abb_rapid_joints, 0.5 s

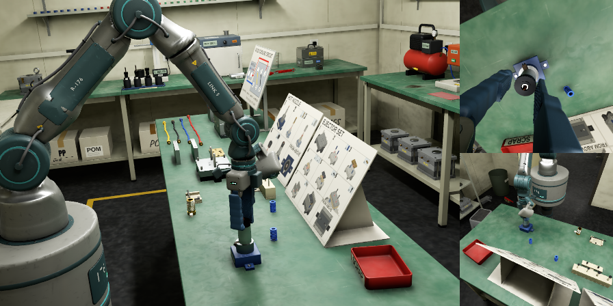R joints -15 40 109 0 32 45, 533 137 113, -1 0 -100, 50 86 0, 44. Torso joints 247. Base. Camera 475 -1077 684, 2 95 -30, 100 -4 -7
MoveAbsJ [-15.2,39.6,108.7,0.2,32.0,45.3], vmax, fine, tool0;
g_MoveTo 44.0;
Set_torso [246.9];
Set_base [0.0,0.0,0.0];

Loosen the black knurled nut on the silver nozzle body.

MoveAbsJ [-12.8,39.9,107.8,0.0,32.5,112.5], vmax, fine, tool0;
Set_base [0.2,0.0,0.0];
